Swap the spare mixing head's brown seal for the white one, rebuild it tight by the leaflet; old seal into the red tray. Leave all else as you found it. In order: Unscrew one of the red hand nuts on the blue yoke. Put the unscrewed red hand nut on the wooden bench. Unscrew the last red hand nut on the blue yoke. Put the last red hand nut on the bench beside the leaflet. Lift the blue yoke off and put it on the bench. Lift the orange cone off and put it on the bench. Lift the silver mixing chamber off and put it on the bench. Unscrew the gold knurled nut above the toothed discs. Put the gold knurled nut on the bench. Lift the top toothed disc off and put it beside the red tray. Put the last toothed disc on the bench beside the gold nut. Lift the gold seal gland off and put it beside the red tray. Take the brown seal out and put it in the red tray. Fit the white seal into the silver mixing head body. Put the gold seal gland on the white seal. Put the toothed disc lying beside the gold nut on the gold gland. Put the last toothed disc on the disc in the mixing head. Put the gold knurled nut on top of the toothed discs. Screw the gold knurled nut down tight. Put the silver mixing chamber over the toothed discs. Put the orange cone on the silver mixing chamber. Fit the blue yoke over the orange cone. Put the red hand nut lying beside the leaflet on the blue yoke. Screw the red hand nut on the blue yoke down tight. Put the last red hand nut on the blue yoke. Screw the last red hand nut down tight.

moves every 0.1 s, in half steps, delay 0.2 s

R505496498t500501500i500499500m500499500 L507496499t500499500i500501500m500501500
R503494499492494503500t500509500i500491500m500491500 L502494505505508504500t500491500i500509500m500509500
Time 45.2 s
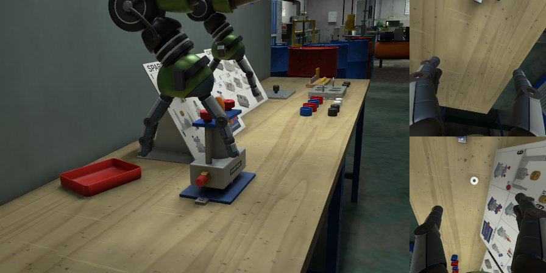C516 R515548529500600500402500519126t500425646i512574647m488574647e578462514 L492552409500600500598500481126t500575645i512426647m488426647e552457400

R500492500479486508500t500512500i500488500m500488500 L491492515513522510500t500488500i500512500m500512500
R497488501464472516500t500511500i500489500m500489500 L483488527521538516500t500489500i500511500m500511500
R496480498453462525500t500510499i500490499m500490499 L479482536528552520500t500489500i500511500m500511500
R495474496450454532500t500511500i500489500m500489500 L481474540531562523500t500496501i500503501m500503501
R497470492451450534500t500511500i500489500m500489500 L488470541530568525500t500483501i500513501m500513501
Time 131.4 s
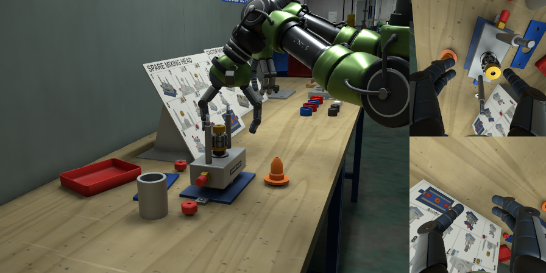C516 R540550552500600499534499406051t500465645i512533647m488533647e617521494 L512557467500600500401500515085t500556645i512454647m488454647e574528394

Li500512500m500512500
Lt500494501i500501500m500501500
Lt500487500i500503499m500503499
Lt500493500i500503500m500503500
Lt500489500
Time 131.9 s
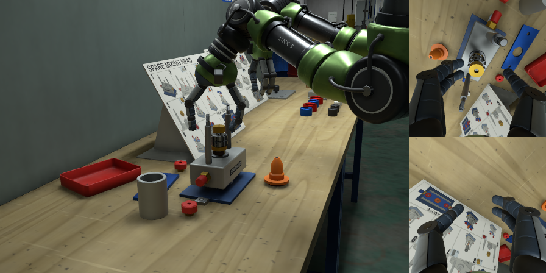C516 R540550552500600499534499406051t500465645i512533647m488533647e617521494 L506557468501600500400501506071t500555646i512467647m488467647e570527399

Lt500488500
Lt500488500
Lt500488500i500501500m500501500
Lt500497499i500504499m500504499
Lt500492498i500509498m500509498
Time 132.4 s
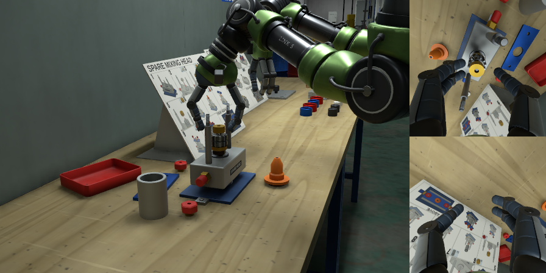C516 R540550552500600499534499406051t500465645i512533647m488533647e617521494 L506557468501600500400501506050t500537646i512470647m488470647e570527399

Lt500498500i500501500m500501500
Lt500495500i500501500m500501500
L502502501t500497501i500503501m500503501
Lt500496501i500504501m500504501
L503502499t500496500
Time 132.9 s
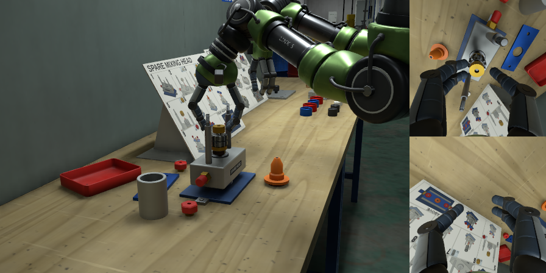C516 R540550552500600499534499406051t500465645i512533647m488533647e617521494 L506557468501600500400501506038t500530645i512475646m488475646e570527399

L501500498t500495500i500505500m500505500
Lt500495500i500506500m500506500
Lt500495500
Lt500495500i500505500m500505500
Lt500495500i500501500m500501500
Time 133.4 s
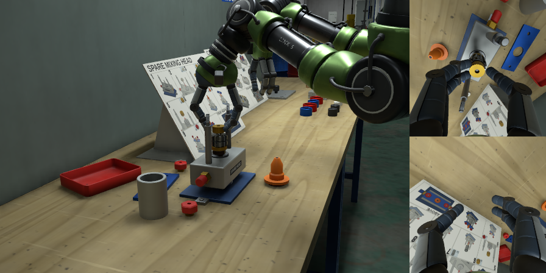C516 R540550552500600499534499406051t500465645i512533647m488533647e617521494 L506557468501600500400501506025t500523645i512481647m488481647e570527399

Lt500499500i500502499m500502499
Lt500497498i500504498m500504498
Lt500494497i500507497m500507497
Lt500492497i500509497m500508497
Li500508498
L501484498
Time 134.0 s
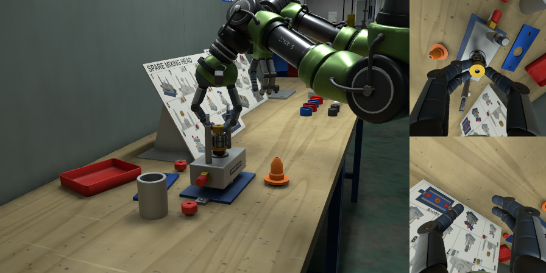C516 R540550552500600499534499406051t500465645i512533647m488533647e617521494 L506557468501600500400501506020t500520645i512483647m488483647e570527399

L504458497
L518440491
L542436480m500507498
L569454466
L589480451498498499500
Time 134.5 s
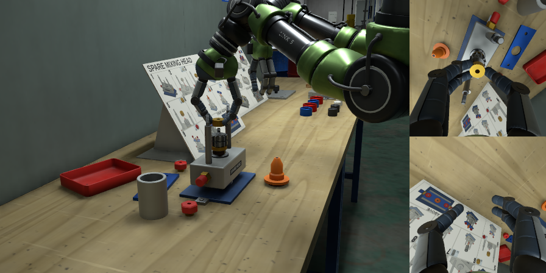C516 R540550552500600499534499406051t500465645i512533647m488533647e617521494 L507552468500600500400500506019t500520645i512483647m488483646e570527400

L581516436
L547550427499496497500
L508576422
L478588424501496498500
L466592427
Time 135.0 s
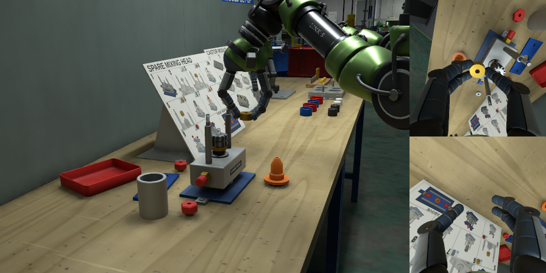C516 R541550552500600499534499406051t500465645i512533647m488533647e617521494 L522550458500600500400500505019t500520645i512483647m488484646e578527387

L459592428500496500500
L460594429
L463594432
L471592444499498502500
L478586461
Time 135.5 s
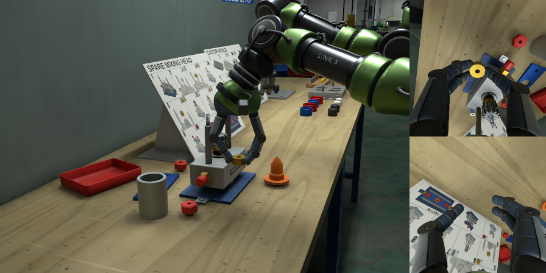C516 R540550552500600499534499406051t500465645i512533647m488533647e617521494 L515569442502600500400502502019t500520645i512484647m488484646e588525378

L488574479
L495556491
L499534497
hold
hold
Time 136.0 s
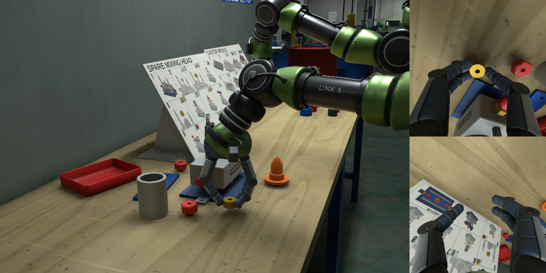C516 R540550552500600499534499406051t500465645i512533647m488533647e617521494 L510587434502600500400502501019t500520645i512483647m488484646e592525378

hold
L503500499t500494499i500506498m500505499
Lt500498500i500502500m500502500
Lt500501500i500499500m500499500
L501498498t500502500i500498500m500498500
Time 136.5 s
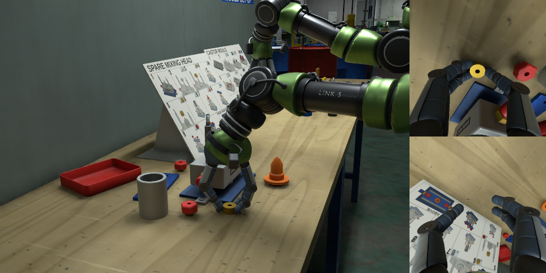C516 R540550552500600499534499406051t500465645i512533647m488533647e617521494 L510589434502600500400502501020t500520645i512483647m488483647e592525378

Lt500503500i500497500m500497500
Lt500504500i500495500m500496500
Lt500512500i500486500m500487500
Lt500509500
hold
Lt500502500
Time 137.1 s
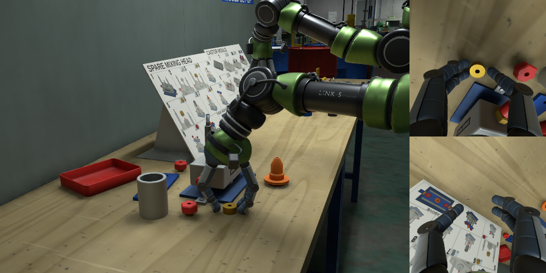C516 R540550552500600499534499406051t500465645i512533647m488533647e617521494 L510589434502600500400502501037t500529645i512474647m488475647e592525378

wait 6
L502494501
L504470502
L507442508
L516418523
L527408541500498500500
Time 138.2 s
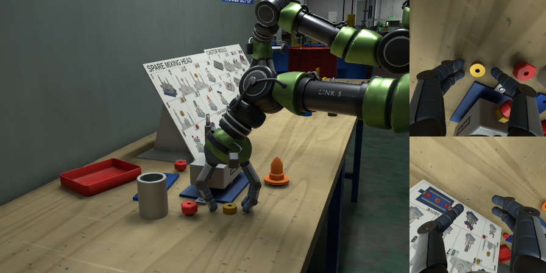C516 R540550552500600499534499406051t500465645i512533647m488533647e617521494 L510588434501600500400501501047t500533645i512468647m488469647e592525378

L538406560
L546406572500496500500
L550408578
L547410584501496498500
L528416586501496498500
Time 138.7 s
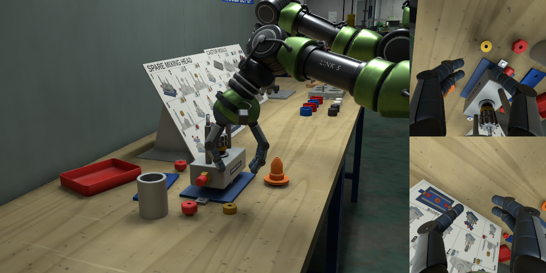C516 R540550552500600499534499406051t500465645i512533647m488533647e617521494 L516570443501600500400501500048t500533645i512468647m488468647e587525377

L500426586501496498500
L455450578501496498500
L423478566
L418516548500496500500
L435542530
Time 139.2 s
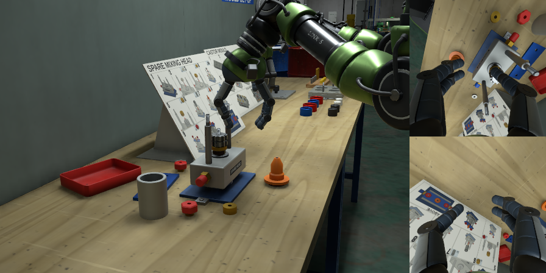C516 R540550552500600499534499406051t500465645i512533647m488533647e617521494 L519553461501600500400501497048t500533645i512468647m488468647e575528391

L465550513
L486542502
L498524499
hold
hold
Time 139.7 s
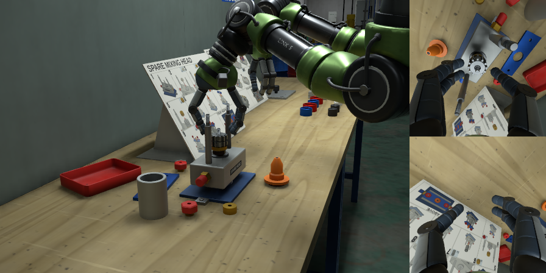C516 R540550552500600499534499406051t500465645i512533647m488533647e617521494 L506559468501600500400501495048t500533645i512468647m488468647e570527400

hold
hold
L503500499
hold
hold
